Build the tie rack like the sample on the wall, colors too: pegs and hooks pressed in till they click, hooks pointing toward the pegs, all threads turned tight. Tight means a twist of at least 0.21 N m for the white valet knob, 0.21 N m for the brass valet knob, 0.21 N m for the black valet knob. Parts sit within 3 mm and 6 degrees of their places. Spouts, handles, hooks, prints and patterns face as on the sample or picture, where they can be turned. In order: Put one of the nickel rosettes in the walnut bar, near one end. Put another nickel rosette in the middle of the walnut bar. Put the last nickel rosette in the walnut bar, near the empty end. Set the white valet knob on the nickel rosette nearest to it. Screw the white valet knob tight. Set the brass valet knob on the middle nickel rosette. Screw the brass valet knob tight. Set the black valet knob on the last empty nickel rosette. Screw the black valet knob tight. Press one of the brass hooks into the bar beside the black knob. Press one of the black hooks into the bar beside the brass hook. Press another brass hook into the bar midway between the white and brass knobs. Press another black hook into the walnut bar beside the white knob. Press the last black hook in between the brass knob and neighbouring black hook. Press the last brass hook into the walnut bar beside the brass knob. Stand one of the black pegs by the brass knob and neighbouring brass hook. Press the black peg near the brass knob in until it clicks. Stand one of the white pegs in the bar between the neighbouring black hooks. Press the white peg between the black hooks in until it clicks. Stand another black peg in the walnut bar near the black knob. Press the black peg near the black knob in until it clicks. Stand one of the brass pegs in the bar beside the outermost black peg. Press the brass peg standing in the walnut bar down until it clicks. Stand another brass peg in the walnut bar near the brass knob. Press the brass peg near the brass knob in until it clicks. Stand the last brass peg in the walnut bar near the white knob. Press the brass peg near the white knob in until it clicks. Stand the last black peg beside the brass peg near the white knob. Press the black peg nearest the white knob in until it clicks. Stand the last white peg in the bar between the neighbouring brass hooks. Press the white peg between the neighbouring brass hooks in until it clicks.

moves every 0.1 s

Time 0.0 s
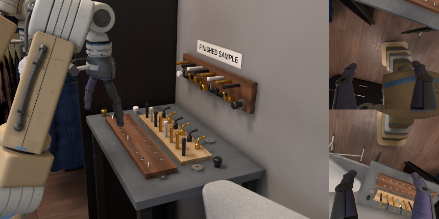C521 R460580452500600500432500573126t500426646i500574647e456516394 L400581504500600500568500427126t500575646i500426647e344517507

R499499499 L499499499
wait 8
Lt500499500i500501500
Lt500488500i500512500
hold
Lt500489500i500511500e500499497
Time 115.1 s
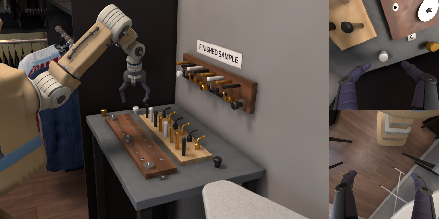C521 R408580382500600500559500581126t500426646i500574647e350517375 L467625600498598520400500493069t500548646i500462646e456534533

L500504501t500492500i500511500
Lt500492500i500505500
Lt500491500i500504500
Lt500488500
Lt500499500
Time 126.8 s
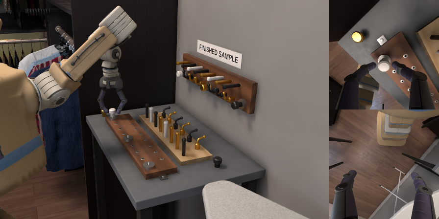C521 R408580382500600500559500581126t500426646i500574647e351517375 L446626573500600500600500491036t500526646i500474647e460535524

L498499500500446500500e494493499
L499499500500445500500
L499498500500445500500
L499498500500445500500
L498498499500446500500
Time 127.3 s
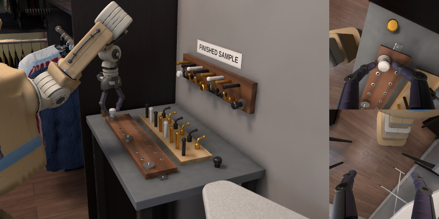C521 R408580382500600500559500581126t500426646i500574647e351517375 L446626573501600500559500581036t500526646i500474647e457532524

L498499499500445501500
L499499500500445501500e494494499
L499498500500444500500
L499498500500446500500
L498499500500445500500e503503500
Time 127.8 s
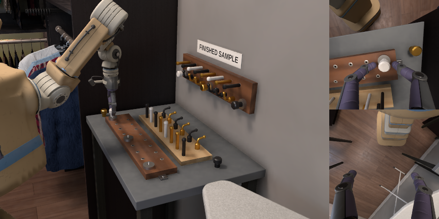C521 R408580382500600500559500581126t500426646i500574647e351517375 L446626573500600500461500592036t500526646i500474647e454528524

L499499500500446500500
L499498500500445500500
L498498500500446500500
L498499499500445500500e504503500
L499499500500445500500t500496500i500505500
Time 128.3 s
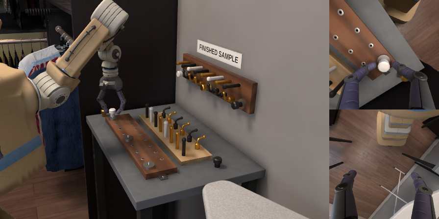C521 R408580382500600500559500581126t500426646i500574647e351517375 L446626573500600500401500514036t500526646i500474647e455529524

L499498500500446500500
L499498500500449500500t500496500
L498498500500470500500t500496500i500505500
L498499500500493500500t500496500i500505500
L499499499500507500500t500496500i500501500
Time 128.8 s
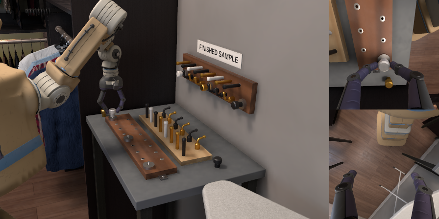C521 R408580382500600500559500581126t500426646i500574647e351517375 L446626573500600500408500460025t500520646i500479647e453528524

L499499499500516500500i500506498
L499499500500532499500t500490496i500518493
L499498500500547499500t500482492i500529487
L498498500500553500500t500480490i500531485
L498498500500556500500t500479490
